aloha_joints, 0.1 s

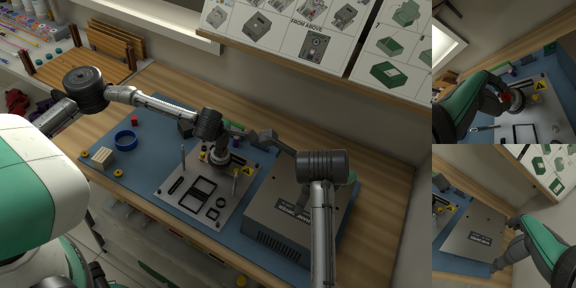R joints 128 54 -91 96 87 -77 33, 581 -208 259, 0 -1 -100, 98 19 0, 96, tips 15 -12 123, 21 106 124, 4 106 125, -13 107 122, -28 104 102. L joints 107 28 -90 94 59 -100 100, 588 94 107, 0 0 -100, -79 -61 0, 17, tips 15 -31 124, 24 -62 125, 6 -64 125, -10 -40 60, -20 -39 54. Torso joints 187. Base. Camera 179 -357 811, 44 50 -75, 78 -62 4
[1.875, 0.484, -1.577, 1.637, 1.033, -1.744, 1.737, 0.17, 0.015, -0.031, 0.124, 0.024, -0.062, 0.125, 0.006, -0.064, 0.125, -0.010, -0.040, 0.060, -0.020, -0.039, 0.054, 2.227, 0.940, -1.594, 1.680, 1.525, -1.344, 0.578, 1.00, 0.015, -0.012, 0.123, 0.021, 0.106, 0.124, 0.004, 0.106, 0.125, -0.013, 0.107, 0.122, -0.028, 0.104, 0.102, 0.187, 0.000, 0.000, 0.000]

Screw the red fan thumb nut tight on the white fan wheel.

[1.867, 0.629, -1.575, 1.762, 1.027, -1.492, 1.403, 0.02, 0.016, -0.051, 0.117, 0.022, -0.052, 0.122, 0.006, -0.055, 0.121, -0.010, -0.040, 0.058, -0.021, -0.039, 0.053, 2.223, 0.940, -1.596, 1.680, 1.524, -1.341, 0.579, 1.00, 0.015, -0.012, 0.123, 0.021, 0.106, 0.124, 0.004, 0.106, 0.125, -0.013, 0.107, 0.122, -0.028, 0.104, 0.102, 0.188, 0.000, 0.000, 0.000]
